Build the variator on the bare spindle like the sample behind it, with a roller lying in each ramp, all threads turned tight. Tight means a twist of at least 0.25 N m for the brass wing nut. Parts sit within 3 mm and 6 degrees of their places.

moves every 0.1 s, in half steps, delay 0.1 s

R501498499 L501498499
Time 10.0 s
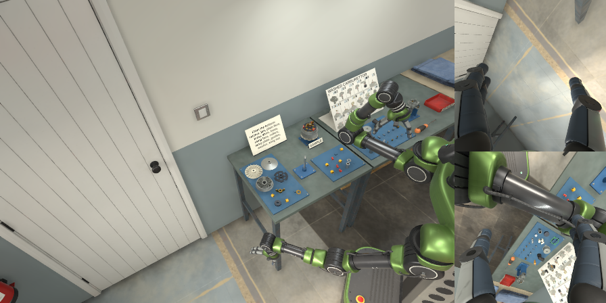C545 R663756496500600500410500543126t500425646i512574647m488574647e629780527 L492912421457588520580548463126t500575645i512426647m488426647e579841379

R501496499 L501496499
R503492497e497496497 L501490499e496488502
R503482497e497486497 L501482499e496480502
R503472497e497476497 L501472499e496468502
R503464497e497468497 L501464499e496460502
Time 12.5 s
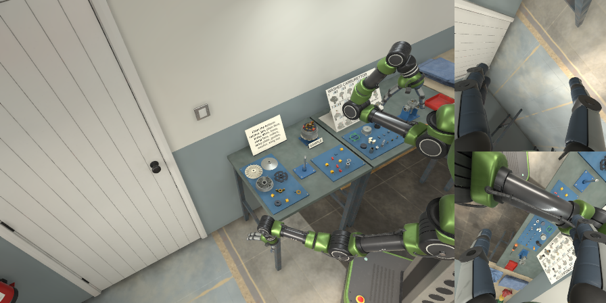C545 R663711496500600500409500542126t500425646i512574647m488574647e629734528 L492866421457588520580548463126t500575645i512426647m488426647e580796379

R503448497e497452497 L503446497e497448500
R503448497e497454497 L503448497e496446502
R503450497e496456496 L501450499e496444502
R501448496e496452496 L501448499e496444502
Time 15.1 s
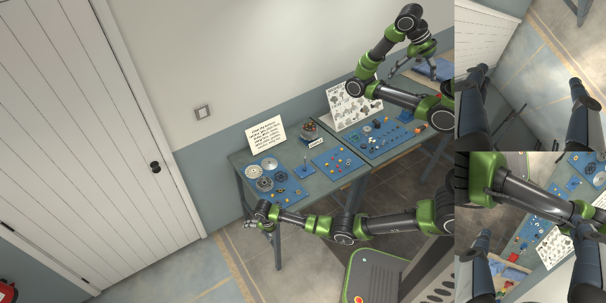C545 R658678494500600500410500543126t500425646i512574647m488574647e620702523 L486833418456588520579548463126t500575645i512426647m488426647e570762376

B535542500
B539547500
R507498498 B541549499
B541549499
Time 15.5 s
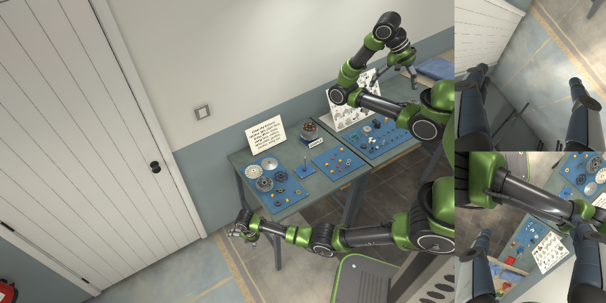C545 R633678482500600500409501542126t500425646i512574647m488574647e597702512 L462834407457588520580548463126t500575645i512426647m488426647e547763365

B540547500
B537544500
B533539500
B528533500
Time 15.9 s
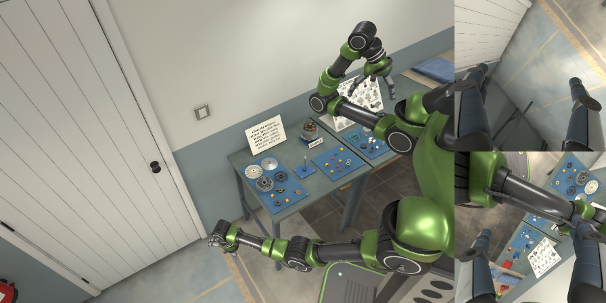C545 R610678471501600500410501543126t500425646i512574647m488574647e575702502 L438834397457588520580548463126t500575645i512426647m488426647e524763354

B521525500
B513517500
B506507500
hold
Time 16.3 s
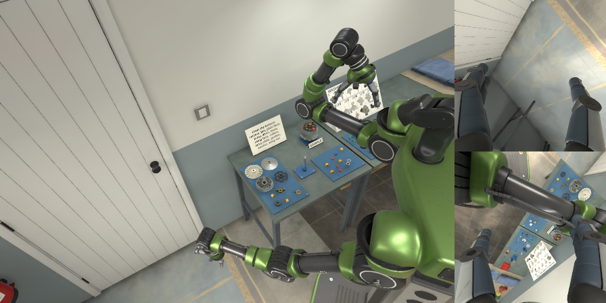C545 R597678465501600500410501543126t500425646i512574647m488574647e566702498 L426834390457588520580547463126t500575645i512426647m488426647e515763349

hold
hold
hold
hold
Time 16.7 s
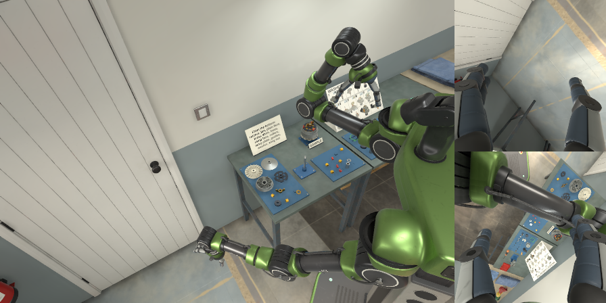C545 R600678467500600500410500543126t500425646i512574647m488574647e565702498 L428833392457588520579548463126t500575645i512426647m488426647e515763350

hold
hold
hold
hold
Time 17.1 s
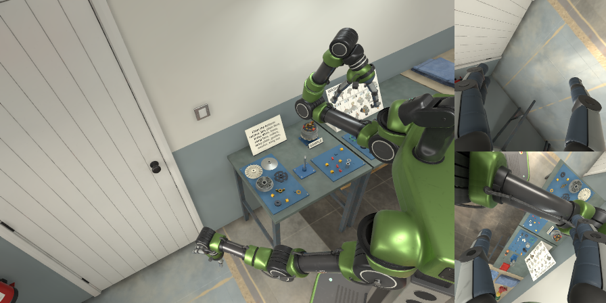C545 R598678466500600500410501543126t500425646i512574647m488574647e565702498 L427834391457588520580548463126t500575645i512426647m488426647e515763350

hold
hold
hold
hold
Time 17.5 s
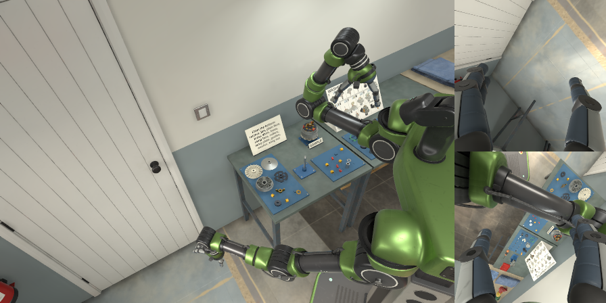C545 R599678466500600500410500543126t500425646i512574647m488574647e565702498 L427833391457588520580548463126t500575645i512426647m488426647e515763350

R501500496499500499500
R503500497496500496500
R503502497494500492500
R501502496491500489500
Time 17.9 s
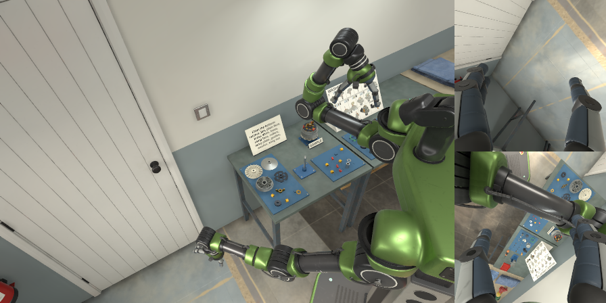C545 R599678466502600498410502543126t500425646i512574647m488574647e565704498 L427833391457588520580548463126t500575645i512426647m488426647e515763350

R501504496491500486500
R498504496488500484500
R498504496486500480500
R498504496483500477500
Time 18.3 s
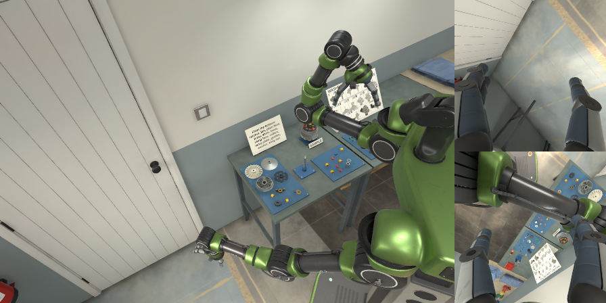C545 R598679466511599492410513542126t500425646i512574647m488574647e563709495 L427833391457588520580548463126t500575645i512426647m488426647e515763350

R497504497481500473500
R496504499480500469500
R493504499478498464500
R491502498478498462500
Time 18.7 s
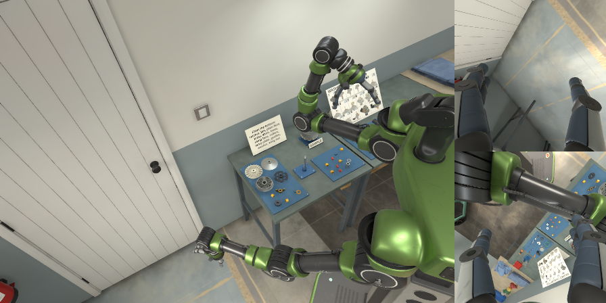C545 R598680466528594480415534539126t500425646i512574647m488574647e561720490 L427833391457588520580548463126t500575645i512426647m488426647e515763350

R489502501476496457500
R485500502476496455500
R479500505476492452500
R474500509474490448500
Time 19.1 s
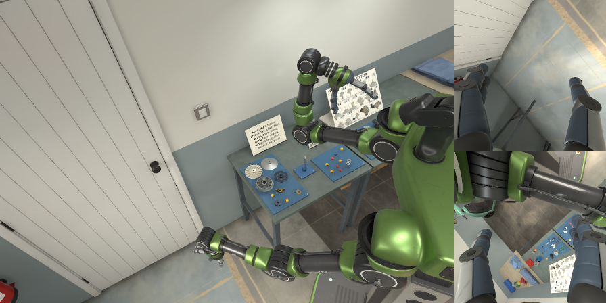C545 R596680466552579468427561530126t500425646i512574647m488574647e560734482 L427833391457588520580548463126t500575645i512426647m488426647e515763350

R468502512476488443500
R463504515475486440500
R454506518475484438500
R444510520475482435500
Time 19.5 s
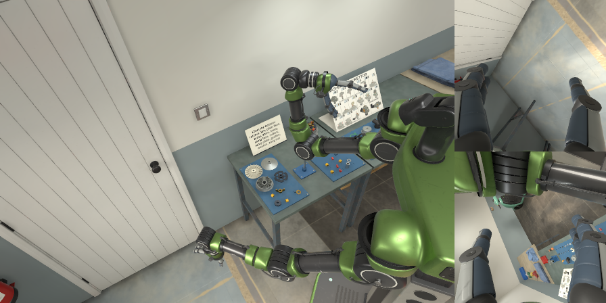C545 R590680468579550463452587514126t500425646i512574647m488574647e562750471 L427833391457588520580548463126t500575645i512426647m488426647e515763350

R435516522476478431500
R425524521478474429500
R415534520477472426500
R406546518476470425500
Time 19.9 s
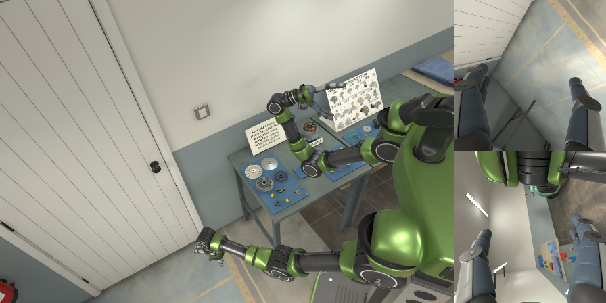C545 R578682473596506471493600495126t500425646i512574647m488574647e569766456 L427833391457588520580548463126t500575645i512426647m488426647e515763350

R404560511474474424500
R406572500474482424500
R414582482479500422500
R427588462486524420500
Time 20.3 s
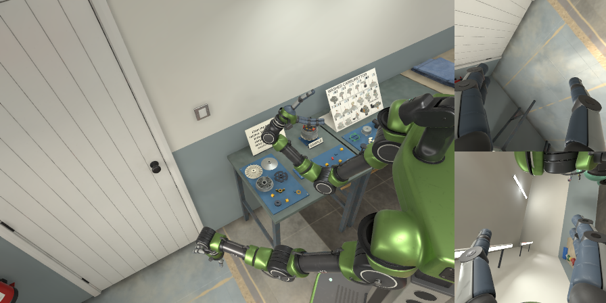C545 R560692475589457488541589482126t500425646i512574647m488574647e584779442 L427833391457588520580548463126t500575645i512426647m488426647e515763350

R441592437498558421500
R450598418515592423500
R445604411533616427500
R432612417547624432500
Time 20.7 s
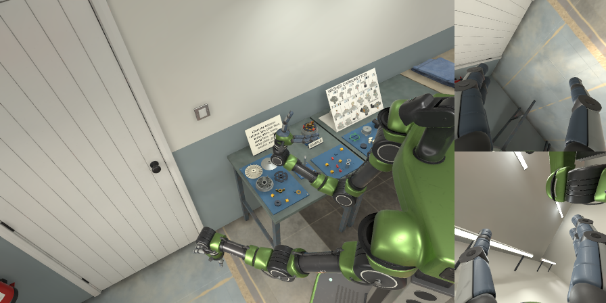C545 R548708463548421461567562459126t500425646i512574647m488574647e606787432 L427833391457588520580548463126t500575645i512426647m488426647e515763350

R414626434557624433500
R395646455563620430500
R384668477564614426500
R379688497563608420500
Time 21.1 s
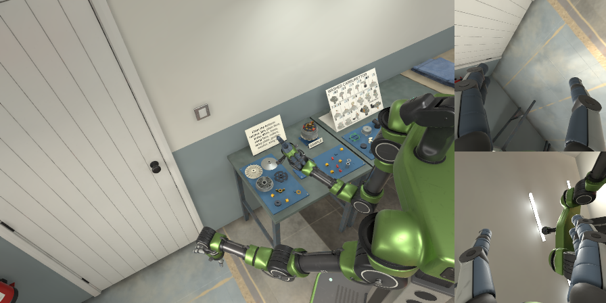C545 R529732451470438428550554432126t500425646i512574647m488574647e621789422 L427833391457588520580548463126t500575645i512426647m488426647e515763350

R391700518563600414500
R415698532562594416500
R447678544561586423500
R478650555558578432500
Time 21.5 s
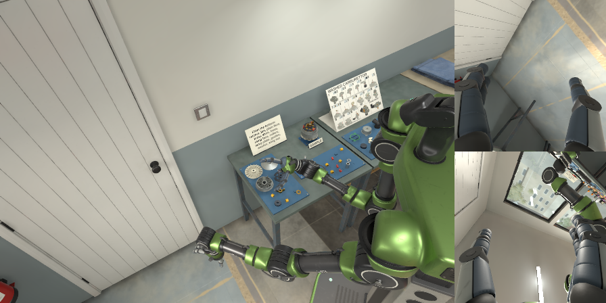C545 R509769455412494453535559428126t500425646i512574647m488574647e633787413 L427833391457588520580548463126t500575645i512426647m488426647e515763350

R501612568556574440500
R521574578555570450500
R532534585553568459500
R539496586546568469500
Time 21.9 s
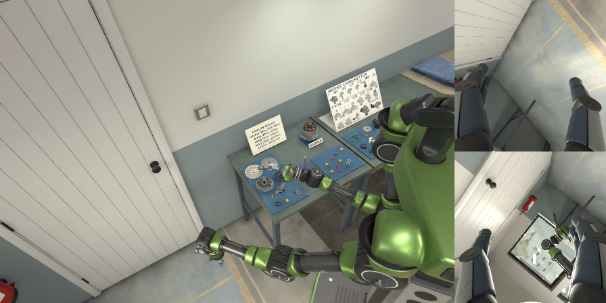C545 R509790468407537501528572437126t500425646i512574647m488574647e640786411 L427833391457588520580548463126t500575645i512426647m488426647e515763350

R542466583538566478500
R543442575530564487500
R545430567522562493500
R547428558514560499500
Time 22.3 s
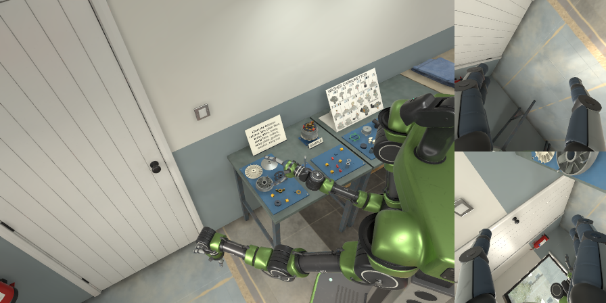C545 R517784484422543546515583446126t500425646i512574647m488574647e640786413 L427833391457588520580548463126t500575645i512426647m488426647e515763350

R548438548504558501500
R545456540495554503500
R540480530485552502500
R534506522477548501500
